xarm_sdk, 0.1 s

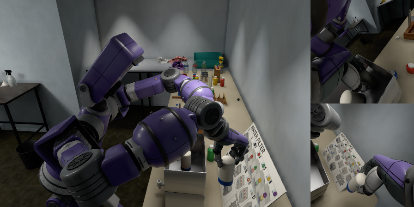R 566 -202 379, 0 0 -100, 87 49 0, 35, tips 15 23 124, 24 72 125, 7 72 125, -10 43 56. L 437 60 249, 0 0 -100, 92 -40 0, 39, tips 16 -19 124, 24 -73 125, 6 -73 125, -10 -41 58. Base. Camera 460 -735 818, -17 89 -43, 98 17 -4
right.set_servo_cartesian([566.2, -201.8, 378.9, 179.9, -0.1, 119.5])
right.set_gripper_position(306)
right.move_thumb(14.6, 22.7, 124.1)
right.move_index(23.8, 72.3, 125.4)
right.move_middle(6.7, 72.3, 125.4)
right.move_ring(-9.9, 42.9, 55.8)
left.set_servo_cartesian([437.3, 60.2, 249.5, -179.8, 0.0, 66.7])
left.set_gripper_position(349)
left.move_thumb(16.3, -18.7, 124.5)
left.move_index(24.3, -72.8, 125.2)
left.move_middle(5.7, -73.4, 125.2)
left.move_ring(-9.9, -41.1, 57.7)
base.move(0.0, 0.0, 0.0)

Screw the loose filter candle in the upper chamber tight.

right.set_servo_cartesian([566.4, -201.9, 379.0, 179.9, 0.0, 119.5])
right.set_gripper_position(173)
right.move_thumb(16.5, 47.8, 117.0)
right.move_index(21.9, 60.0, 122.2)
right.move_middle(5.9, 58.7, 120.9)
left.set_servo_cartesian([437.3, 61.6, 255.3, -179.7, 0.1, 91.9])
left.set_gripper_position(402)
left.move_thumb(16.3, -15.8, 124.4)
left.move_index(24.3, -75.5, 125.2)
left.move_middle(5.7, -76.3, 125.2)
left.move_ring(-9.9, -41.6, 57.2)
base.move(0.0, 0.1, 0.0)
